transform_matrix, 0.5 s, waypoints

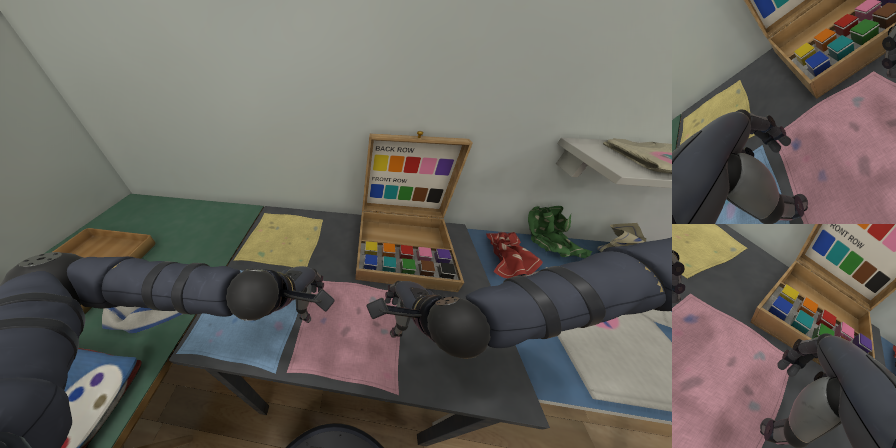R 385 -99 879, 0 15 -99, 100 -3 0, 59, tips 15 10 124, 24 84 125, 7 84 125, -9 40 66, -22 39 59. L 400 87 879, -2 -15 -99, -99 13 0, 59, tips 15 -10 124, 24 -84 125, 7 -84 125, -10 -40 66, -22 -39 60. Base. Head 5 42. Camera 134 8 1370, 74 7 -67, 9 -100 0
right matrix: 0.032 0.999 0.003 0.385 0.987 -0.032 0.155 -0.099 0.155 -0.002 -0.988 0.879; gripper: 0.059; thumb: 0.015 0.010 0.124; index: 0.024 0.084 0.125; middle: 0.007 0.084 0.125; ring: -0.009 0.040 0.066; little: -0.022 0.039 0.059
left matrix: -0.133 -0.991 -0.022 0.400 -0.979 0.135 -0.153 0.087 0.155 0.001 -0.988 0.879; gripper: 0.059; thumb: 0.015 -0.010 0.124; index: 0.024 -0.084 0.125; middle: 0.007 -0.084 0.125; ring: -0.010 -0.040 0.066; little: -0.022 -0.039 0.060
base: 0.000 0.000 0.000
head: 0.088 0.731

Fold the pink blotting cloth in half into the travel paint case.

right matrix: 0.032 0.999 0.004 0.381 0.987 -0.032 0.155 -0.099 0.155 -0.001 -0.988 0.816; gripper: 0.060; middle: 0.007 0.083 0.125; little: -0.021 0.039 0.059
left matrix: -0.132 -0.991 -0.021 0.395 -0.979 0.133 -0.153 0.088 0.155 0.001 -0.988 0.816; index: 0.024 -0.083 0.125; ring: -0.010 -0.041 0.065; little: -0.021 -0.039 0.059
head: 0.090 0.732
